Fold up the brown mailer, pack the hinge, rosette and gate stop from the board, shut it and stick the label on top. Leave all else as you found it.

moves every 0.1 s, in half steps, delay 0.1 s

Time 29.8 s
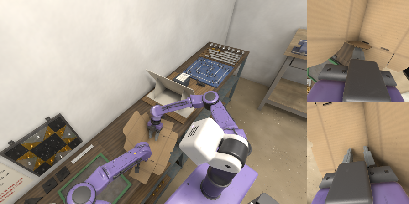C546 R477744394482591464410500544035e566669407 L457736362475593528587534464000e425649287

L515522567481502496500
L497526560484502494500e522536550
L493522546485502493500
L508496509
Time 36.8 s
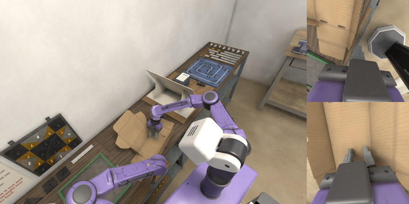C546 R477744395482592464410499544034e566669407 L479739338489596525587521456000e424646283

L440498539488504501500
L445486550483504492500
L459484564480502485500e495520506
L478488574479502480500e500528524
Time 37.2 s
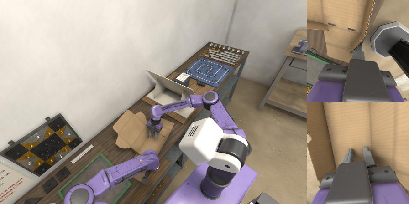C546 R477744395482592464410499544034e566669407 L471738345492598518586516452000e422648281

L497494580481502479500e508532543
L514500580484502480500e516534555
L531510573488502479500
L545516562490502482500
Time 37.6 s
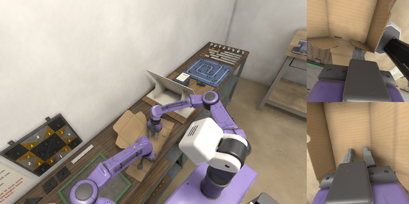C546 R477744395482592464410499544034e566669407 L471737357503600508587501451000e424653288

L551522543494502485500
L545520527495502489500
L510496518
L470464513
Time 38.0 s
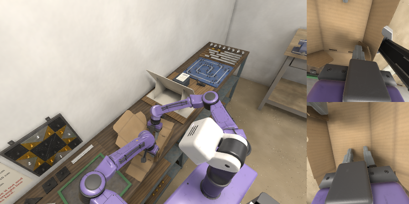C546 R477744395482591464410499544034e566669407 L478740362510599504586493450000e428657295

L444432510e482480464
L438416501500500500540e482470456
L434424489495500511540e491460462
L432442482492498520540e502456474
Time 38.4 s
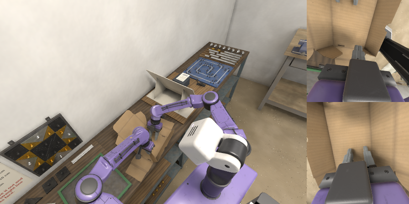C546 R477744395482592464410499544034e566669407 L469728362509599504586494450030e425652289

L447466483490498521532e505466487
hold
L485496496
hold
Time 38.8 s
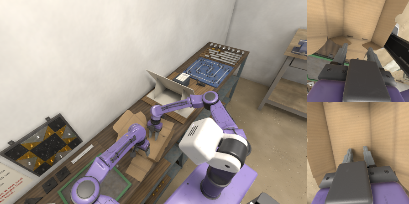C546 R477744395482591464410499544034e566669407 L463724360501600500587500451062e426648288

hold
hold
hold
L498516497500502500523
L494528492
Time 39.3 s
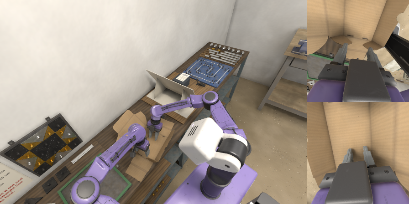C546 R477744395482591464410499544034e566669407 L462724360500600500587500451073e426648288

L494536492
L497532495
L499522498
R502518496
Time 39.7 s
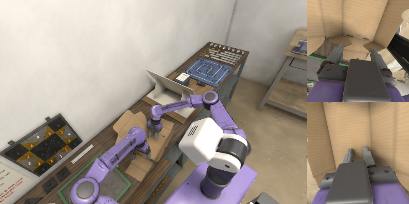C546 R477744395482592464410499544034e566669407 L462728359500600500587500450085e425650287

R498504501499504498500 L498514501
R495490506499510498496 L498518501500500500484
R495474513498516501500 L498520501
R496460527499522506485 L498522501500500500476
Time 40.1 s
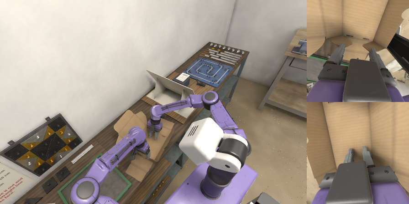C546 R476743395481592464412500547030e566668407 L462729359500600500586500450068e425650287

R513456544501534512500 L498524501
R533458562501544516485e590490504 L498522501500500500487
R546462578504552519500 L498526501
R549466578502550520500 L499526503500500500487
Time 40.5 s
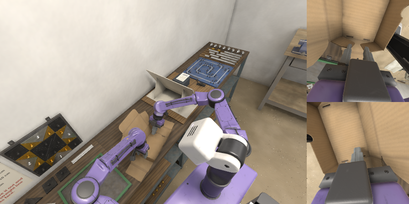C546 R480736403467590471424493565000e578666407 L462731359500600500586500450038e425651288

R535476558501538516500 L499530503
R520488532 L497528502500500500490
L497534502e497520507
L497532502500500500495e497520507
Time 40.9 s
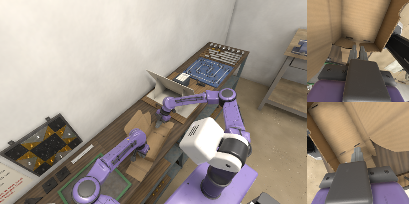C546 R485733410457587478436488576000e588666406 L462733359500600501586500450011e425652288

hold
L497522502
hold
hold
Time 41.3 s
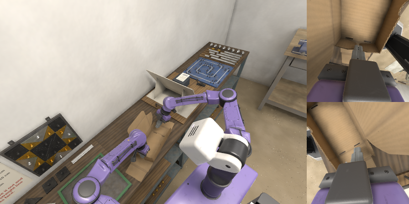C546 R485733410457587478436488576000e588666406 L462735359500600501586501450000e424653289

hold
hold
R496504505
R495506506
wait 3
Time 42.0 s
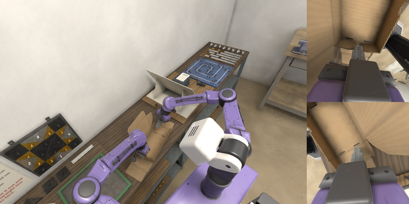C546 R485733411457587478436488576000e588666406 L462735359500600501586501450000e424653288

R500504529499518513500 L499520506
R506508554499536527500 L501520509
R510510578498550540500 L505520514
R511512587499554544500 L507518517
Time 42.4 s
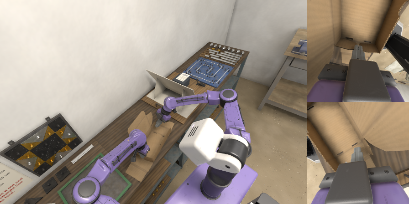C546 R485734415448584483446483582000e594668405 L462735359500600501586500450000e425653289

R500512585499548542500 L508520519
R484512576499540534500 L507522517
R457512561500526522500 L506522515
R438512545 L503522512
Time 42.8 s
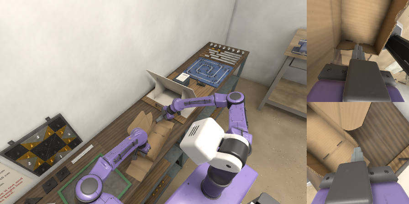C546 R485735428428570498473475593000e599672404 L463734362500600501586501450000e426653291

R430512512e441506516 L501524509
R439512481e452498511 L499526506
R476510458503498493500
R516508450503498486500
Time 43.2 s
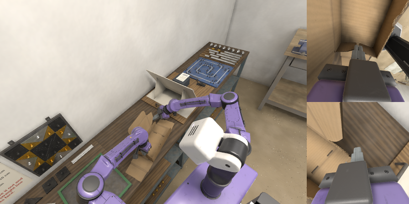C546 R475737429427568501478474594000e591672406 L464735363500600501586500450001e427654293

R546508447501502477500
R552510438495512472500
R539514427489526466500e501454494
R525518420486542466500e477454499 L496522501
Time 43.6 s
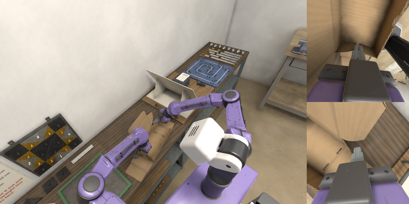C546 R482738420435576503477476594000e594665405 L464735363500600501586500449001e427654293

R504520422485554471500e453458503
R485520425486560480500
R465518432487560487500
R450516437490556492500
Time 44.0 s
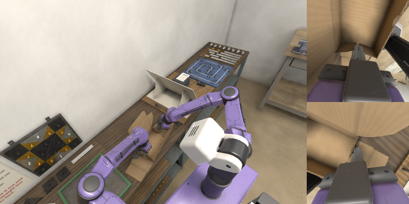C546 R483740408448585513502486599000e585659406 L464735363500600501586500449001e427654293

R443510459497548495500
R449502475499536496500
R484472494501522497500e474480494
R525438505e539472493
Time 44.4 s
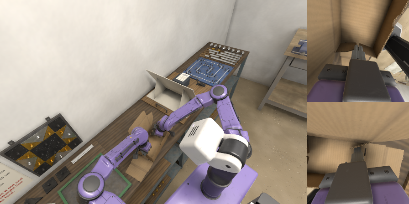C546 R475741401456587524526487596000e572655405 L464735363500600501586500449001e427654293

R556410510e585468490
R573406511498502497500e602470486
R586432509483506485500e596482485
R600464504466510472500e587496486
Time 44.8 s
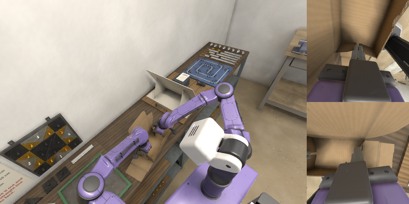C546 R483728402457587525530487595000e586651403 L464735363500600501586500450001e427654292

R615492501452512462500
R623506498446514460500
R626510496445514458500
R618510495446514460500
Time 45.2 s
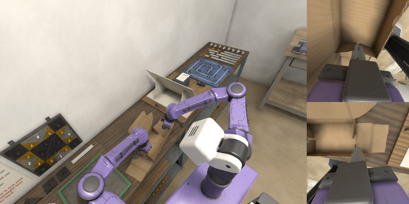C546 R502725402475597506536503593000e597652401 L464735363500600501586500450001e427654292

R584508496460508469500
R547504497
R517504500
hold
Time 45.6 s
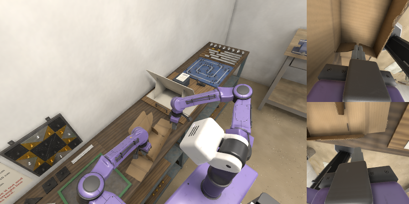C546 R515726401489599487541516590000e602654400 L464735363500600501586500450001e427654292

hold
hold
R488528508498500497500
R480554514
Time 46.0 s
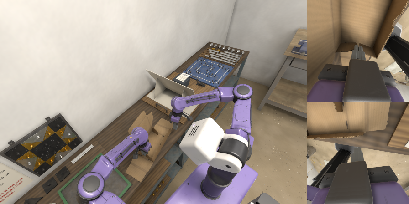C546 R515727401490599486542517589000e601654400 L464735363500600501586500450001e427654292

R470570520498500494500e449512521
R461570524
R447552529503500493500
R433536529506500491500
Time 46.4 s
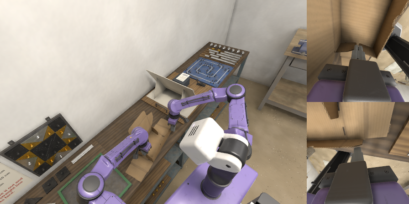C546 R510737404494599485542516589000e592655403 L464735363500600501586500450001e427654293

R422522517506500488500
R418518501505498487500
R422518478501498484500
R428516459498498482500e395500492
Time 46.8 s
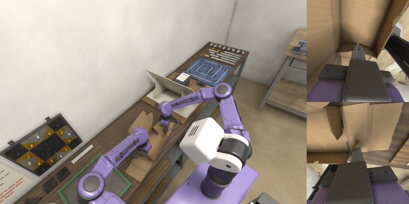C546 R498740405501599488542511590000e574653404 L464735363500600501586500450001e427654293

R443516442493498483500
R457516427490498482500
R477516424489498484500
R491508434493498486500
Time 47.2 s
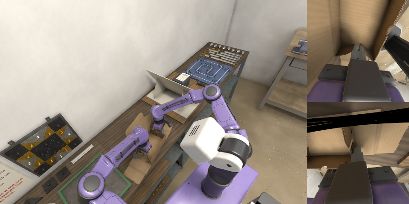C546 R492741397510598485543510590000e562653403 L465735363500600500586500449004e427654293

R489470459493498490500
R478428486e495472489 L491522497500498500500
R478396528502502499500e512462489
R491396562505506504500
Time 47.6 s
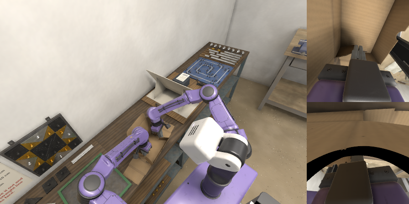C546 R489733393515597483542510590000e560649401 L463737362500600500587500450004e427655293

R515430596512510511500 L501502504500500500500
R530466622520512515500 L504498502
R540496640525514519500e571510515 L503498501
R539514645527514518500e566520515
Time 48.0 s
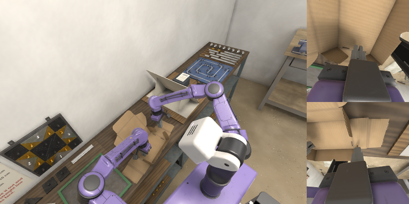C546 R493725410507599490547505588000e568646401 L464738363500600500587500450004e427655293

R534536642522510514500e546536517
R528556633e514544517
R523576625e491558518
R516582615
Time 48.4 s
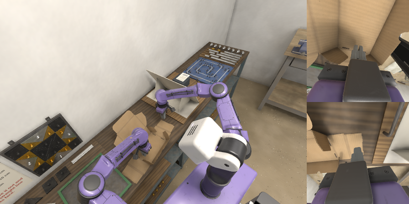C546 R498731432501600499550501586000e572652404 L464738363500600500587500450004e427655293

R511566583503500501500 L499502498
R507540546
hold
hold
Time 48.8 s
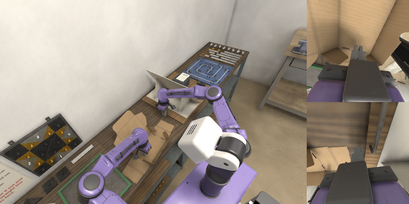C546 R499740443500600500550500586000e570658406 L464738363500600500587500450004e427655293

hold
hold
hold
hold
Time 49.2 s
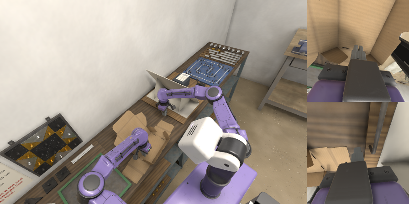C546 R499740443500600500550500586000e570658406 L464738363500600500587500450004e427655293

hold
R501498497
R502498496
hold
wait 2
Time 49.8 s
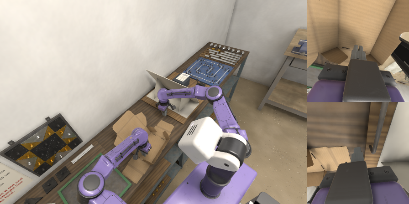C546 R499739442500600500550500586000e570658406 L464738363500600500587500450004e427655293

hold
R507498461501500509500 L495520503500506500540
R516498421502500518500 L492540506500510500540e496532508
R524496387504500527500 L492550506500512500540
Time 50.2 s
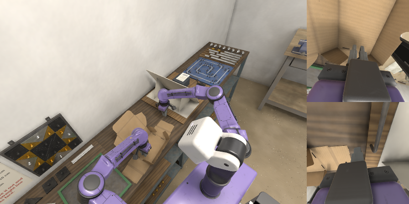C546 R500739438497600501550501586000e575656406 L463740364500600500585500448042e427656294

R527496373505498528500e614494490 L495544503500508500520
R528496367503498529500e614504485 L497534502
R528496367503498529500e607516482 L498528501
R526496368503498529500e602518479
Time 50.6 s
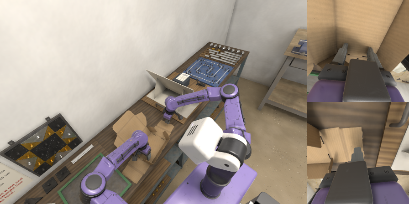C546 R505739418481598504549506587000e593656403 L462746364500600500584500445062e426661295

R520496374503498525500e581522481
R496492403498498511500
R472488434495498493500
R450486459491498480500
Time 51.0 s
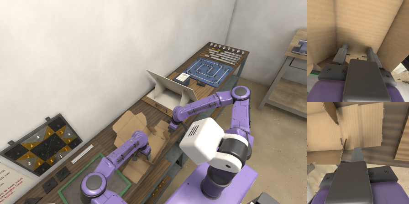C546 R506737401472596504548510587000e600657402 L462746364500600500584500445062e426661295

R437488465490496471500
R434494460488496472500
R437500451487496475500e382474501
R449508443486498480500
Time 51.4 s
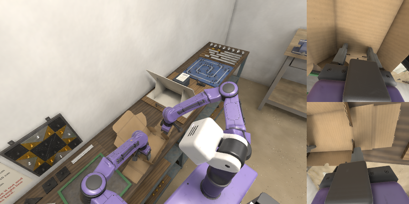C546 R496736394487599499547507588000e580649403 L462746364500600500584500445062e426661295

R464516440488498482500
R480522443488498486500
R493526451492498488500
R500520468
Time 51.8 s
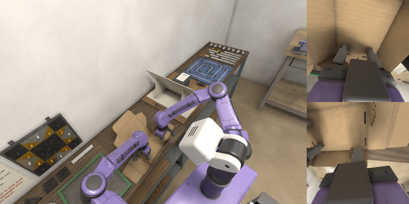C546 R492739385496600492547508588000e569648402 L462746364500600500584500445062e426661295

R498508487
R482480517
R466450543 L500510500
R465420555e504484495 L500486500
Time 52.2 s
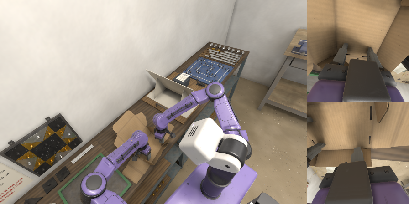C546 R490737385498600492547508588000e567648402 L462746364500600500584500445062e426661295

R476408557 L497454499
R500426570502504499500 L497424499
R520452588506508498500 L499404496e500452478
R533480608509510496500 L499406491e497458475
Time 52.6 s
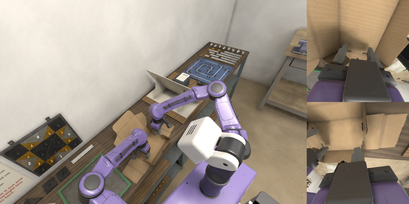C546 R488725396498600492548508587000e570645401 L462737364500600500584500445062e426655293

R539500621512512497500 L491416487
R539512624512510497500 L481438472
R538524622511510498500e518526512 L473458460
R532540614e510536515 L478476464
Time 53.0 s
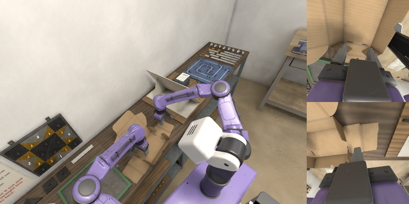C546 R494725415499600498554502584000e574647402 L460725360500600500584500445062e425650287

R529558609e500546517
R522572606e490552517 L494498492
R520576600502500499500e483550514
R514558570e485540510
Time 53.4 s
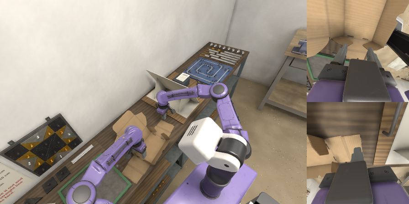C546 R499735432500600499555501584000e573654405 L458724358500600500584500445062e423649284

R507532539
hold
hold
hold
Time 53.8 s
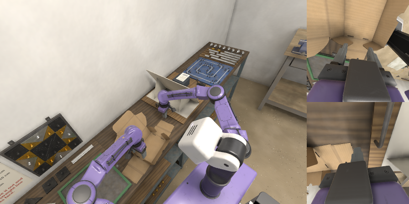C546 R500739437500600500555500584000e572657406 L458724358500600500584500445062e423649284

hold
hold
hold
L501498497
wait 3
L501514494500500500516
